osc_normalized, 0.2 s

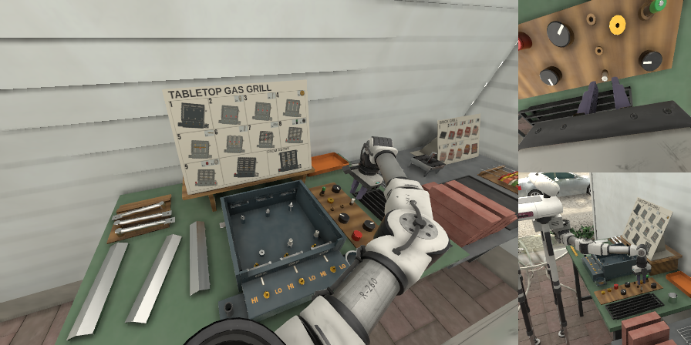R 611 -579 925, 0 -1 -100, 100 -1 0, 26. Base. Head -19 38. Camera 252 -27 1441, 75 -25 -62, -32 -95 0

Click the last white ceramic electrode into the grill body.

[0.002, -0.001, -0.116, 0.000, 0.000, 0.000, 0.52, 0.000, 0.000, 0.000, 0.000, 0.000]
